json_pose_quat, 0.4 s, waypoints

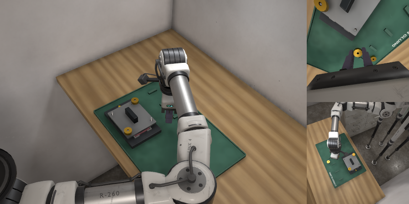R 713 214 73, 0 0 -100, 49 87 0, 25. Base. Camera 399 -345 819, 29 62 -73, 91 -41 1
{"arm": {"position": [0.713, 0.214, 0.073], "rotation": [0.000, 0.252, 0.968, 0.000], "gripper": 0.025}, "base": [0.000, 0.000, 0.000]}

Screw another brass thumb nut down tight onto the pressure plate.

{"arm": {"position": [0.690, 0.230, 0.076], "rotation": [0.001, -0.101, 0.995, 0.000], "gripper": 0.019}}
